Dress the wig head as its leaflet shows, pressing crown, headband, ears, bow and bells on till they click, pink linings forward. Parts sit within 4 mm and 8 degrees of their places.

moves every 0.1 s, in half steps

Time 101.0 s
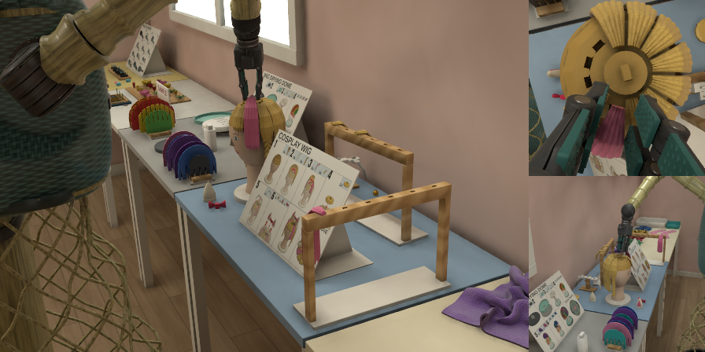C521 R488623738502598521599500489027e485506622

R500506508e503508505
R499508506
R499510502
R498510500502500500500
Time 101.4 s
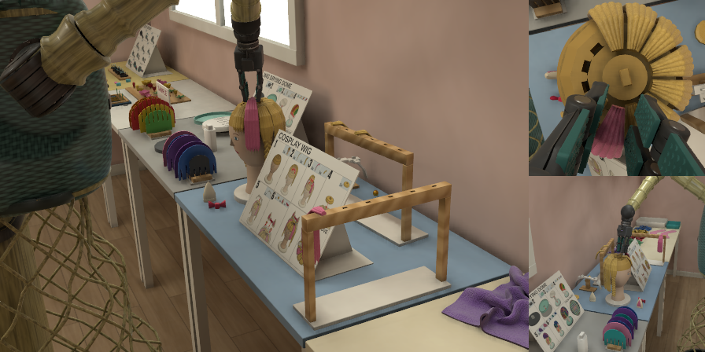C521 R488625739502598521599500489027e486508623

R498512500
R498512500
R499512502
R499512502
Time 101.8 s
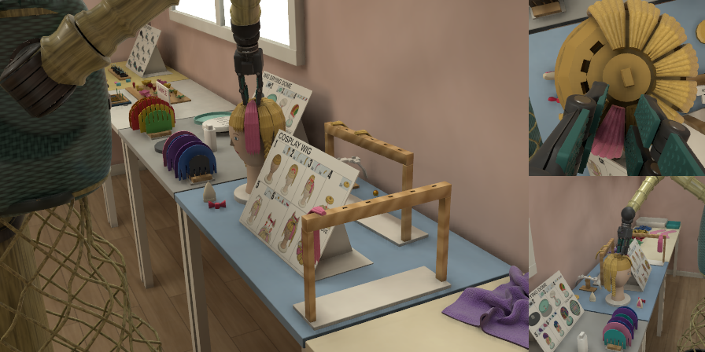C521 R488627739503598521599500489027e486508624

R499510502500500500510
R500506502500500500507
hold
R500500500
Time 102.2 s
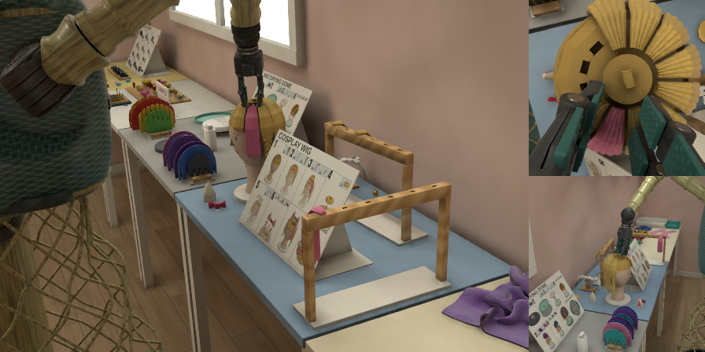C521 R488628739502598521599500489034e486509625

hold
hold
R500500498
R501498498
R504482499500502500500
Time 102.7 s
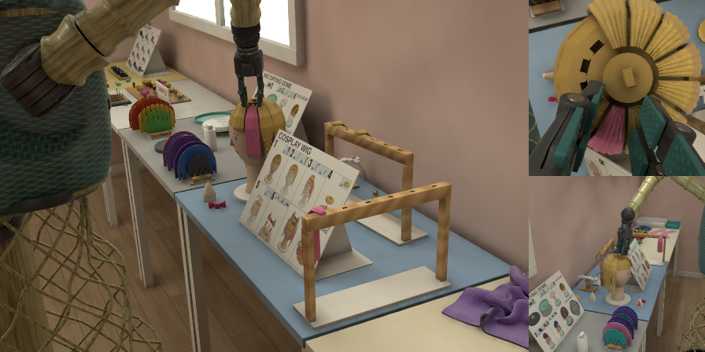C521 R488628739502598521599500489034e486508625

R506460501498504500506e495488487
R531444493494516501500e492482483
R562438484488530503500e487476489
R593452476486540503500e491486496
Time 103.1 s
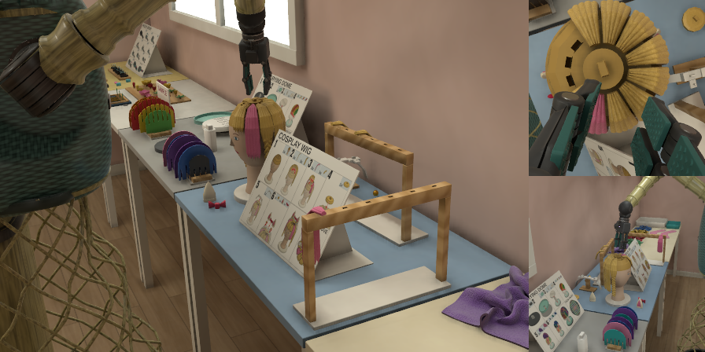C521 R495617737504599516597500477040e484504622

R611476472485544506500e501504504
R606498471483540508500e509518514
R593510476481534508500e512526526
R576514480476530512500e515536540
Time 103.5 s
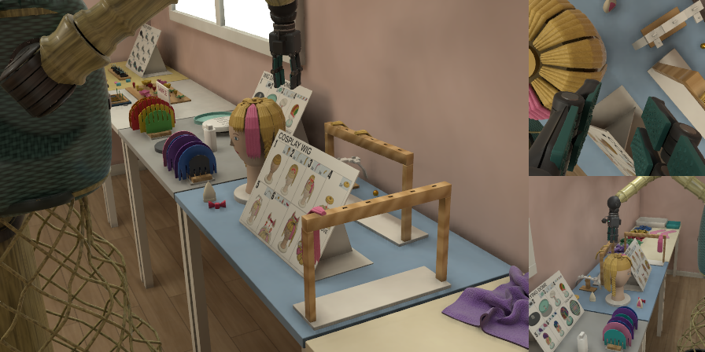C521 R517615731501600504586501450040e486508624

R565514481473528515500
R579524478477534516500
R597538474485542514500
R598554471488544511500e531578528
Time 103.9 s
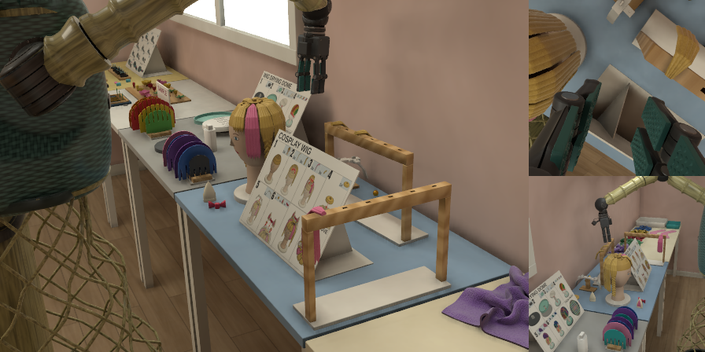C521 R534620726488599490570501429040e490519633

R586568474490544510500e531584526
R560564482492532508500e523572521
R533548490495518503500
R510528498498508500500
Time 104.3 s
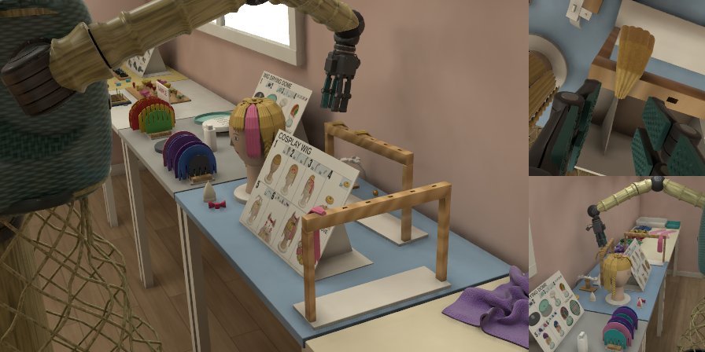C521 R548632722479597488551500414040e495534637

hold
hold
hold
hold
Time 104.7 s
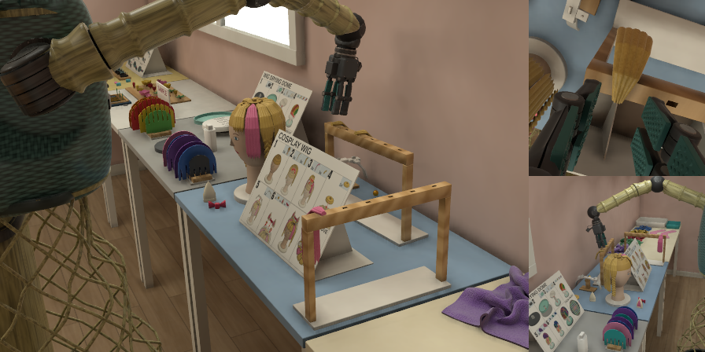C521 R549634722479597488550500413040e496535637

hold
R500500500
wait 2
R500516500
R500530498
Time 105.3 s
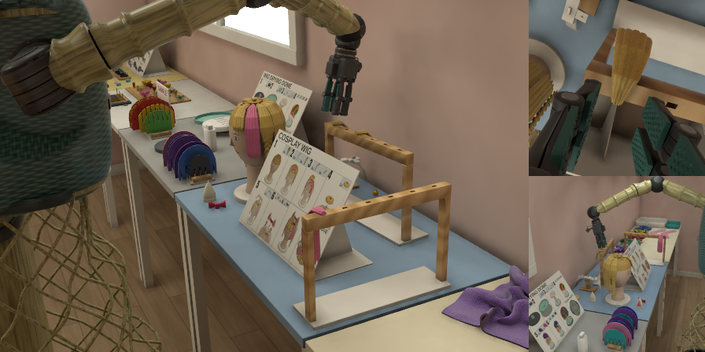C521 R549635722479597488550500414040e496535638

R500536500
R500530500
R500520500
R500508500
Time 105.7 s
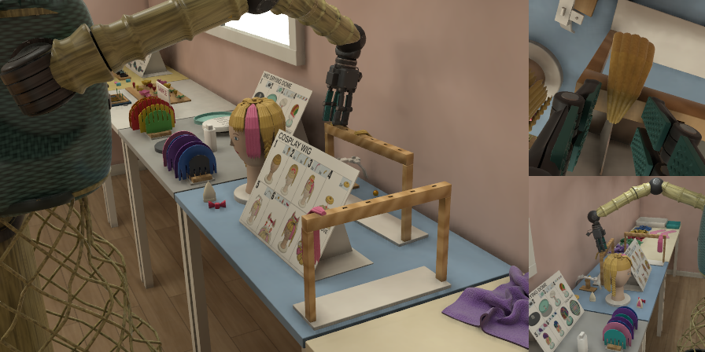C521 R549641722479597488550500414040e497539639

hold
R498500500500500500460
hold
hold
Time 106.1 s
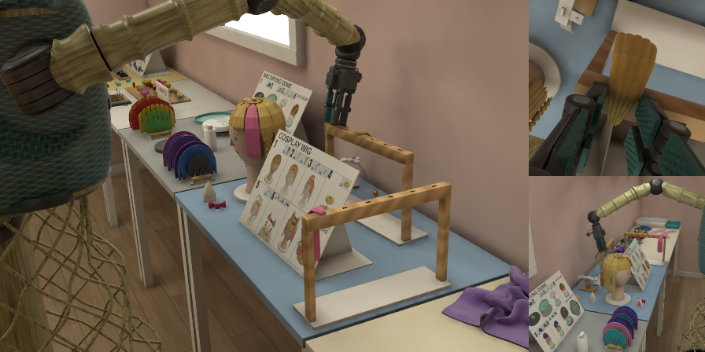C521 R549642722479597488550500414028e497539639

hold
hold
hold
R500476500
R498452500500498500500e496478491
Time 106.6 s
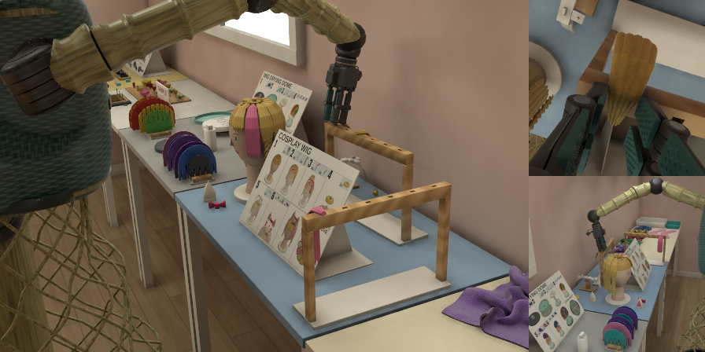C521 R549639722479597488550500414027e496538638

R493434506500488500500
R487428513500474500500
R474426522500458498500
R461428525500444498500e479456509
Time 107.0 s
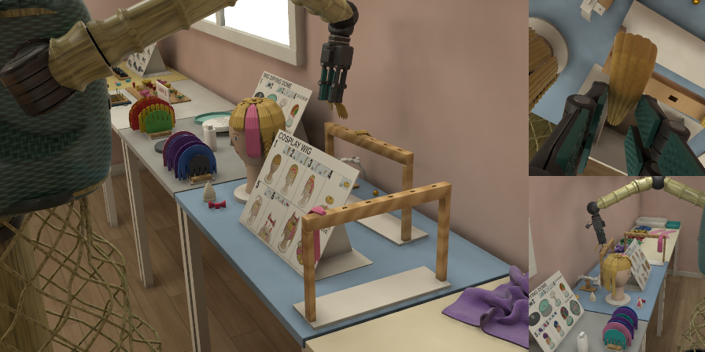C521 R545623725483597483570500428027e493530639

R446434525500438500500
R437440523500438500500
R427448521500438500500
R419456521500440500500e480456492
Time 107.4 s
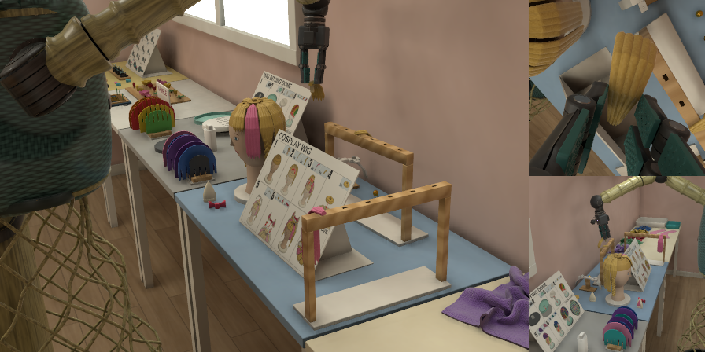C521 R531611730493597478595500468027e488519639

R416464519500440502500
R418468517500438502500
R420474518500438502500
R423476520500440500500e486474493
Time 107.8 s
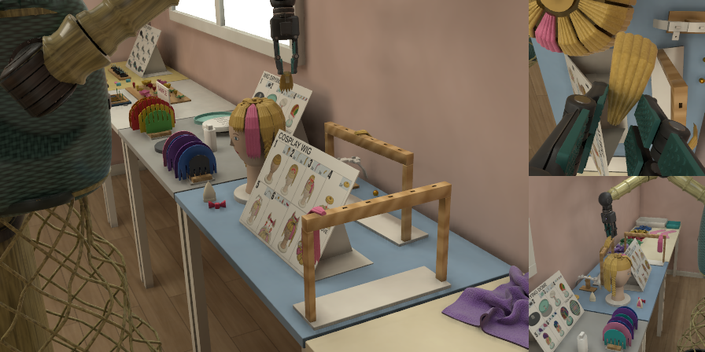C521 R515605734502597477600500508027e483510638

R424478520500440502500e490480492
R426480519500438502500e488480494
R423484522500438502500e489484498
R416490526500440500500e490488502
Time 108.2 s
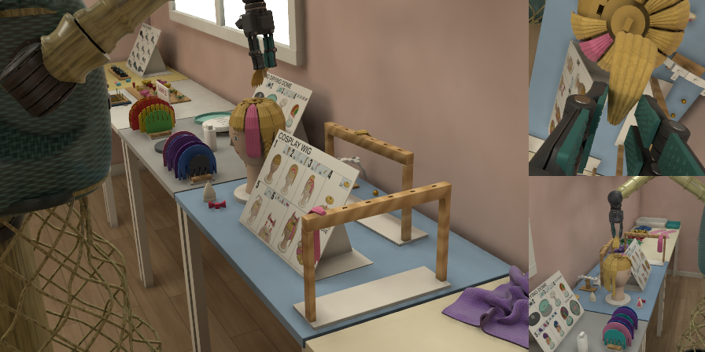C521 R496601739513597480582501557027e481506637

R413500530500440500500
R413510530500440502500
R419524531500438502500e500510516
R431538528500438502500e508524519
